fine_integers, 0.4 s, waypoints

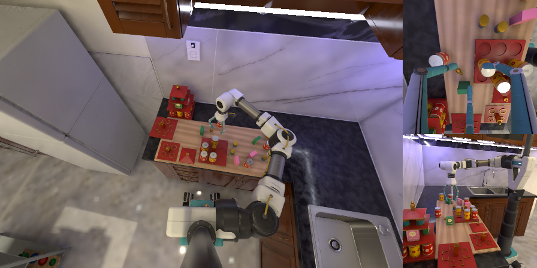R 594 -115 170, -2 1 -100, -80 60 2, 72, tips 0 -42 200, 36 21 199, -37 21 200. Base. Camera 42 -6 1135, 46 1 -89, 2 -100 0
59352,-11469,16951,13965,-28048,-274,7168,0,-4189,19970,3636,2141,19947,-3698,2123,19986,0,0,0

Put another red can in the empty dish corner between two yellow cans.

69391,-14482,13641,14240,-27972,48,7195,0,-4211,19972,3609,2109,19955,-3734,2116,19984,-9,-5,-1
